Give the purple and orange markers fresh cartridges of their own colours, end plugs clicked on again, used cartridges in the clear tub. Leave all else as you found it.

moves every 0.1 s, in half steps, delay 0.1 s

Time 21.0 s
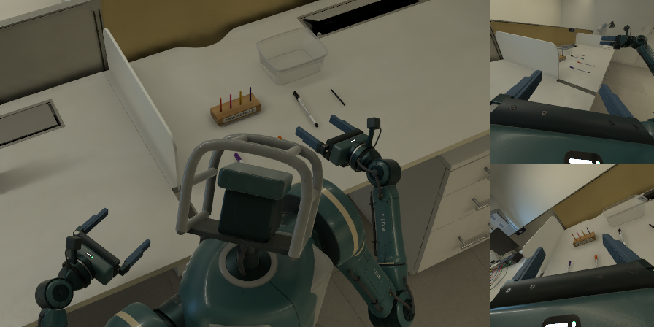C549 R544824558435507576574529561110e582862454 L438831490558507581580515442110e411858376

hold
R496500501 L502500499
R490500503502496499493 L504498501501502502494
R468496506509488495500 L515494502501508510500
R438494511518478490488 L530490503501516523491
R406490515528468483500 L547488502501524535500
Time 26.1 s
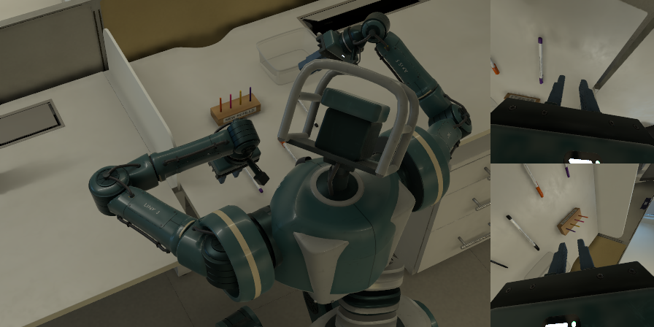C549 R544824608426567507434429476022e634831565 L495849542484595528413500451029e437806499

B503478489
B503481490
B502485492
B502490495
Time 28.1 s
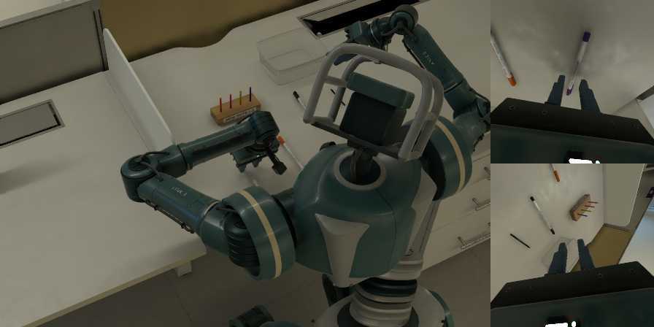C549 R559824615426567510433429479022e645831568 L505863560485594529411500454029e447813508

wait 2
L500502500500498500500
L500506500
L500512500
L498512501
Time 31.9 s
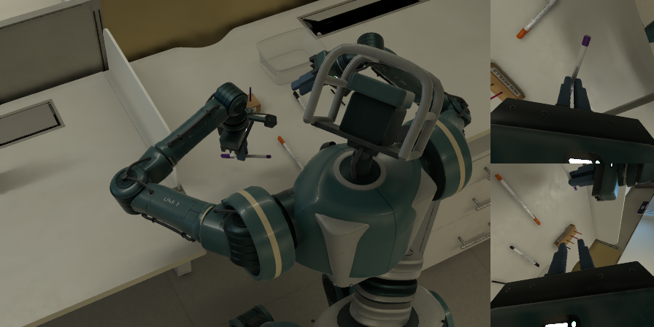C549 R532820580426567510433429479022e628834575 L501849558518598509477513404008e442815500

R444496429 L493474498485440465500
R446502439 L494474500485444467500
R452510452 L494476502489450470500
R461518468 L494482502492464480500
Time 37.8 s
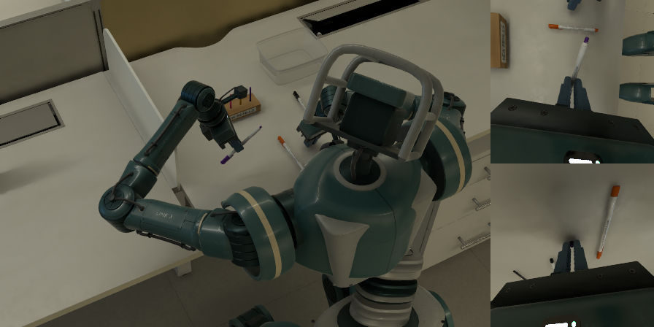C549 R546866581482595525418500442008e628833576 L499842558542590513530500405008e438819492

R500508500
R500508500
R500506500
R500500500
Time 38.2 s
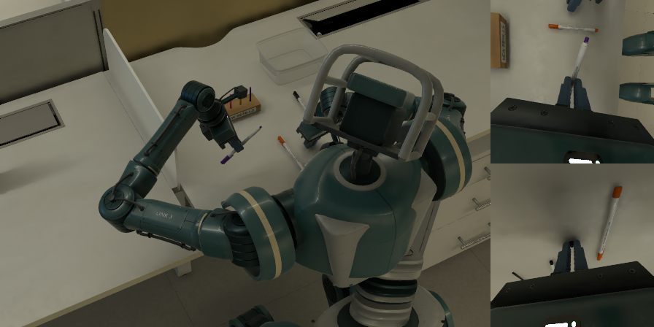C549 R546867581482595526418500442008e629833575 L499842558542590513530500405008e438819492

hold
hold
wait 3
R500500500500498500510
R500500500500498500508
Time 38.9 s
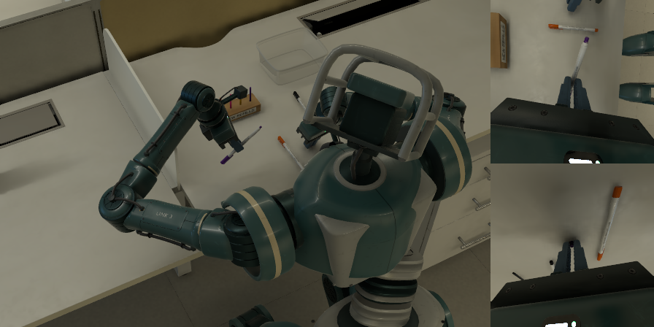C549 R546867581482595525418500442009e629833575 L499842558542590513530500405008e438819492

hold
hold
hold
hold
R500496500
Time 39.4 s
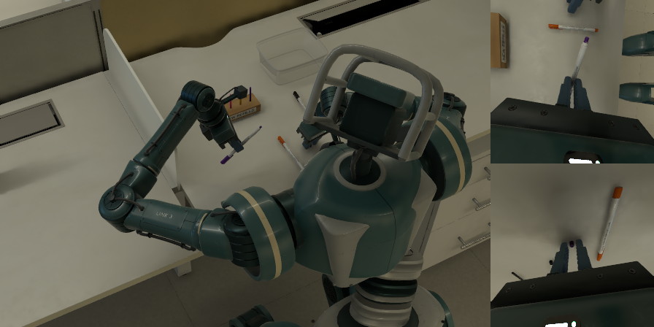C549 R546867581482595525419500442016e629833575 L499842558542590513530500405008e438819492

R499490498
R497474497499502504500
R489454493497504509500
R473432481492510521500
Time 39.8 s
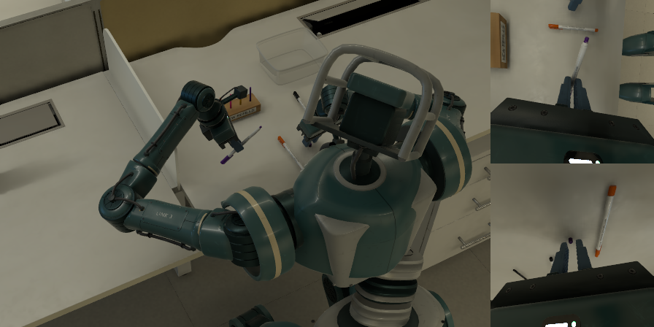C549 R545862580479595525418497443016e628831576 L499842558542590513530500405008e438819492

R453414469485514534500
R437404459479520546500
R429400455476522556500
R427400454474524558500e464522499
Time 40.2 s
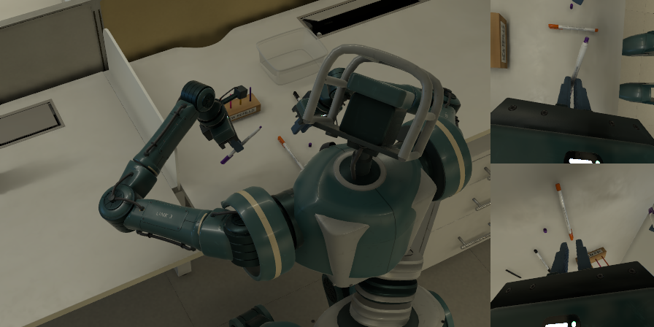C549 R533842572453587517418463457016e623831578 L499842558542590513530500405008e438819492

R427404454476524558500e453526496
R431424461479520548500e450526495
R440450468484516536500
R454486479492508521500
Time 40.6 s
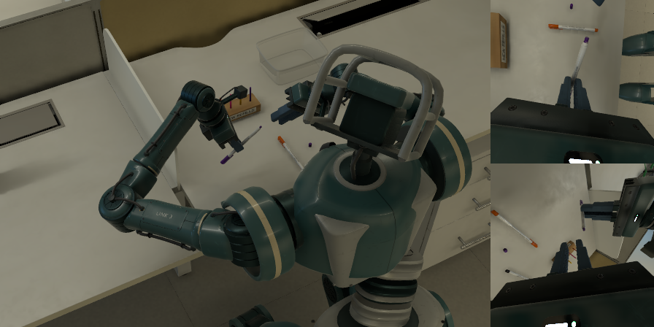C549 R519826564428568514431432477016e613836577 L499842558542590513530500405008e438819492

R467508487497502509500
R482514495
R493508498
hold
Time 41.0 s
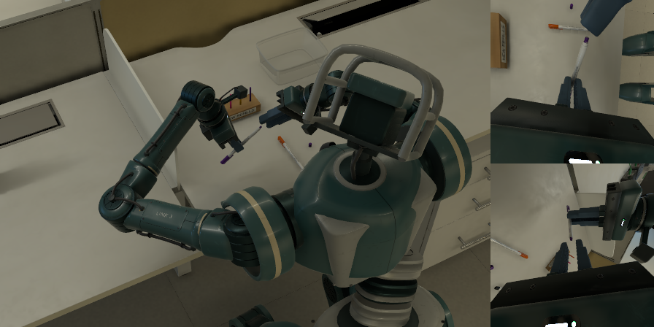C549 R514828562425565513433429479016e610839576 L499842558542590513530500405008e438819492

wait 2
R497502499
R496504499
R491508499
R491510497501500502500
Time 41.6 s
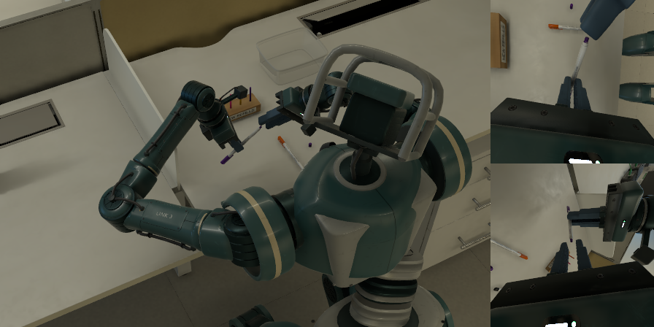C549 R513828562425565513434428478016e609839576 L499842558542590513530500405008e438819492

R493508498
R496504499
hold
hold
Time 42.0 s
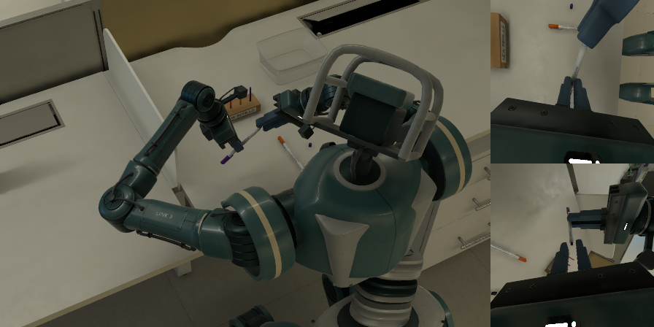C549 R512830561425565513434428478016e609840575 L499842558542590513530500405008e438819492

R501500502500500500484
hold
hold
hold
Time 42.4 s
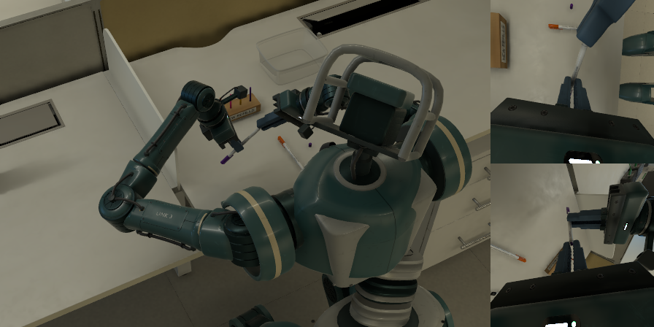C549 R512829561425565513434428478004e609840575 L499842558542590513530500405008e438819492

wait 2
R502500499
R502498499
R509492501
R516484503
R525474507
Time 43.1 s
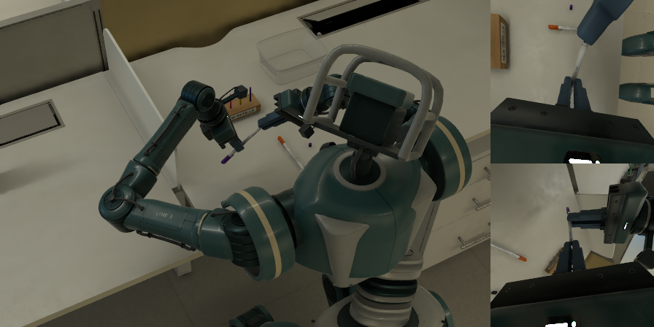C549 R513828562425565513434428478004e610839576 L500842558542590513530500404008e438819492

R535464510
R543456512
R545454515
R543460522501500497500e524476509
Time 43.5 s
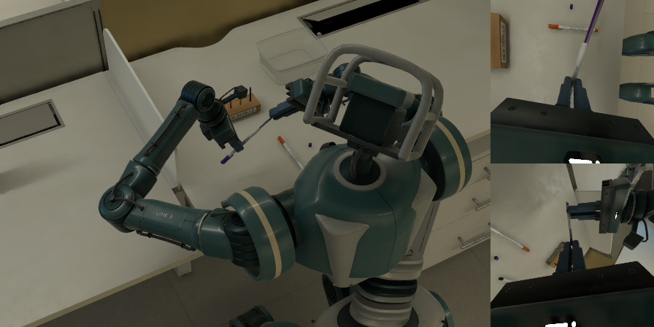C549 R522820564425565514434428478004e616834578 L499842558542590513530500405008e438819492

R538466534505500494500
R530480564510500486500
R523496593514500479500
R515508615519498473500
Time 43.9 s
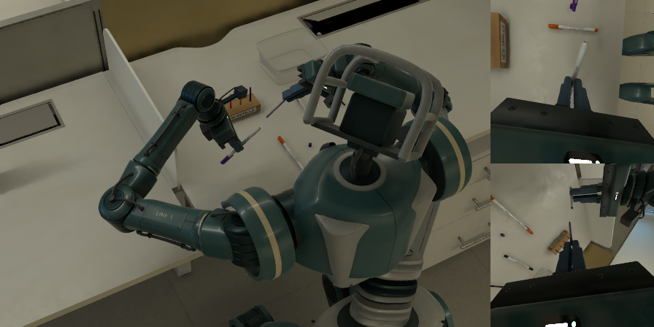C549 R528816577431570518428436474004e620828580 L499842558542590513530500405008e438819492

R512512626521498473500
R514514632523500472500
R514514632525500471500e489472512
R512514632524498469500e479472513
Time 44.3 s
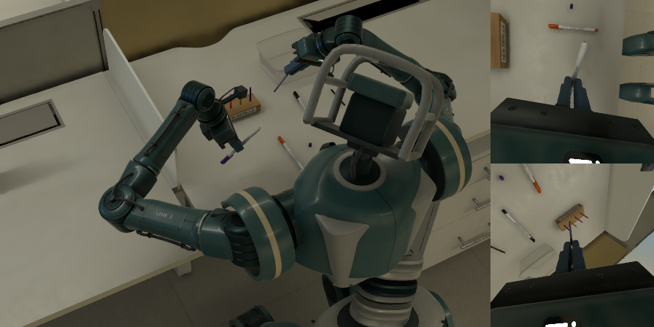C549 R531819604446579529417457464004e620821583 L499842558542590513530500405008e438819492

R511514631522498470500e471470513
R511512631525500471500
R511512629525500471500
R511518624523500472500
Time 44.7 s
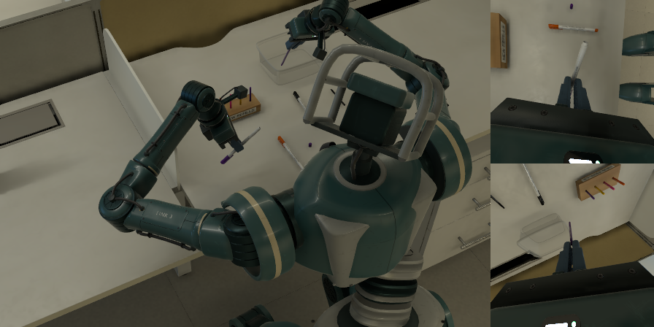C549 R533821632464583542411482458004e614814586 L499842558542590513530500405008e438819492

R509526610519498475500
R505546578516500483500
R502564546512500490500
R500582521
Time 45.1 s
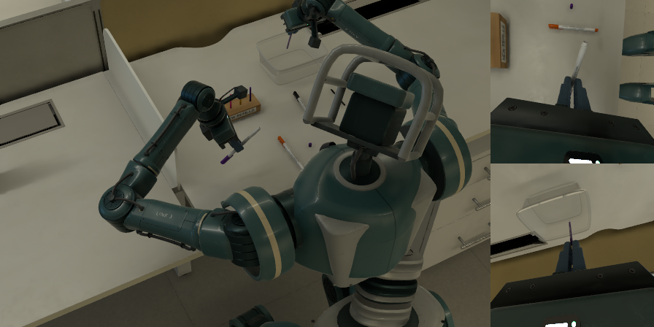C549 R535830650475583550410499456004e609812586 L499842558542590513530500405008e438819492

R500588508
R500582500e507542489
R499566498
R499540498
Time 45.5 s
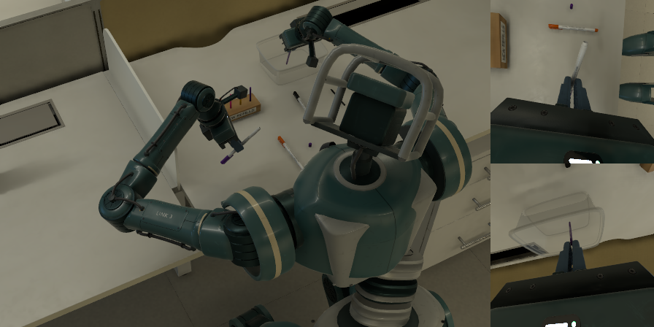C549 R535847650475582551410500456004e611820584 L499842558542590513530500405008e438819492

R500520500
R500506500
hold
hold
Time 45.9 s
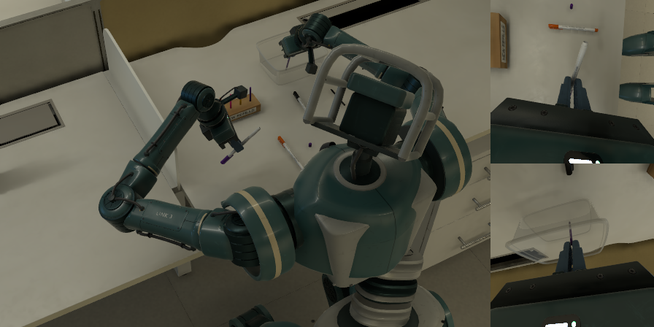C549 R535849650475582551410500456004e611821584 L499842558542590513530500405008e438819492

R500500500500500500512
hold
hold
hold
hold
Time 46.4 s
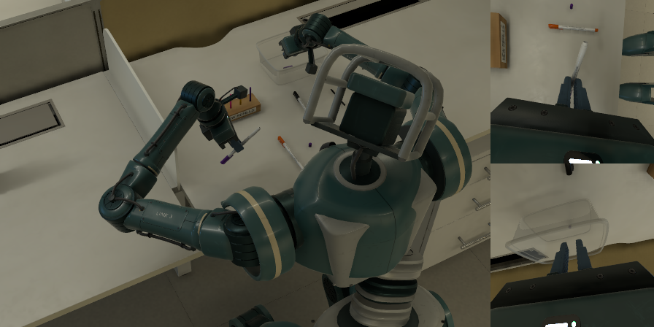C549 R535850650475582551410500456016e611821584 L499842558542590513530500405008e438819492

hold
hold
R500496500
R500486500
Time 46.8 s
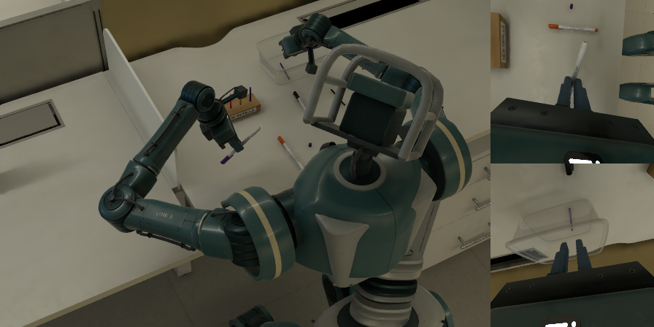C549 R535849650475582551410500456016e611821584 L499842558542590513530500405008e438819492

R497472497499500498500
R490458487497498499500
R474452470495496497500
R453464443492492494500
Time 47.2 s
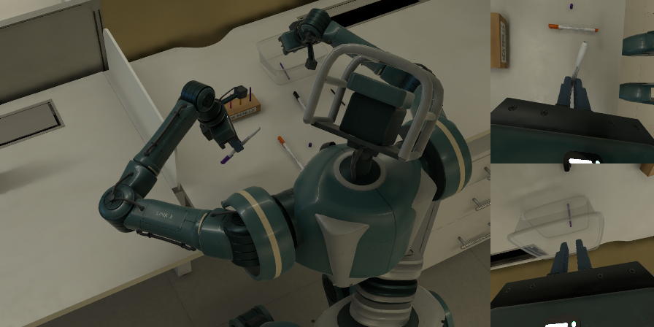C549 R533843649475583550410500455016e609818585 L499842558542590513530500405008e438819492

R431480421489486493500
R421492407487484492500e439496500
R417498402484484490500e431502494
R423506407484486490500
